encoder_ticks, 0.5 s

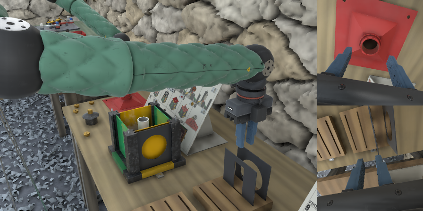R joints 43 69 -53 79 76 -80 -83, 737 -729 233, -1 0 -100, 100 -2 -1, 22. L joints 73 35 -107 97 -109 65 -23, 726 122 113, 0 0 -100, 100 -1 0, 68. Torso joints 887. Camera 250 -1221 660, 40 81 -43, 89 -46 -4
2542,2836,1449,2947,2918,1137,1104,22,2883,2449,827,3147,811,2791,1787,68,887

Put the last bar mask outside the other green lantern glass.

2526,2777,1437,2904,2881,1171,1116,22,2883,2449,827,3147,810,2791,1787,68,887
